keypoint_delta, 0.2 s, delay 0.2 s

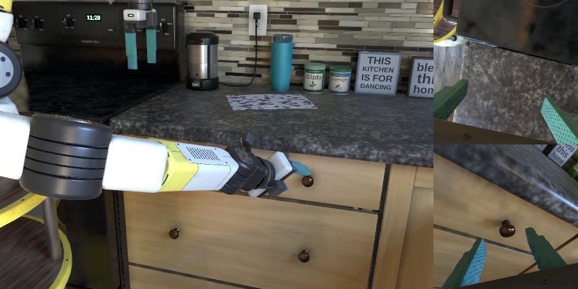R 189 416 944, 60 38 70, 68 -71 -20, 60. L -212 180 1232, 0 100 0, 30 0 96, 110. Camera 484, 0 33 94, 100 -1 0

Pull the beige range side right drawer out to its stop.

R535521536501500499501500499 L500500500
